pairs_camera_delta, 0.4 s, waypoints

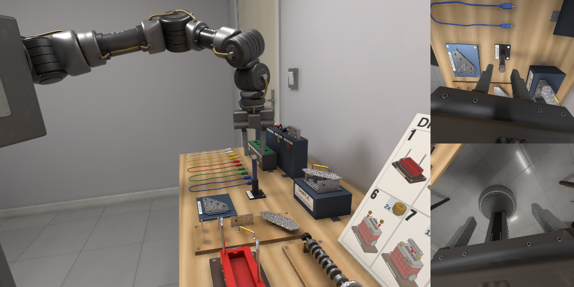R -310 24 228, 8 96 27, -31 28 -91, 110. L 114 22 722, 7 96 27, 100 -5 -7, 36. Base. Camera 358, -8 -96 -27

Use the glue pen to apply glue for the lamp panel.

R: position x=+0 y=+0 z=+0 | L: position x=+5 y=+59 z=+17 rotation rx=-0.1 ry=+0.6 rz=-0.2 | base forward=+0 left=+0 turn_left=+0.0
